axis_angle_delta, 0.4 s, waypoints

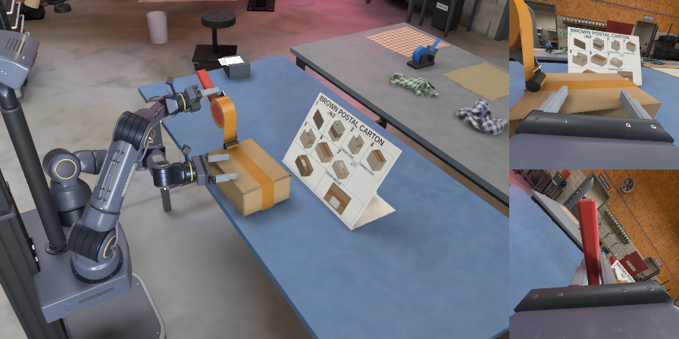R 628 129 258, 100 3 0, 1 -58 81, 22. L 552 -123 115, 97 -23 -4, -23 -97 0, 100. Base. Camera -16 -1264 1083, 40 68 -61, 87 -50 1

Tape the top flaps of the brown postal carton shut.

right position: 0.0 1.5 -0.4; rotation: -1.00 -0.01 -0.08 0.9; gripper: 0.0
left position: 0.1 0.0 -0.9; rotation: 0.26 0.96 0.02 1.8; gripper: 10.0
base: 0.0 0.0 0.0
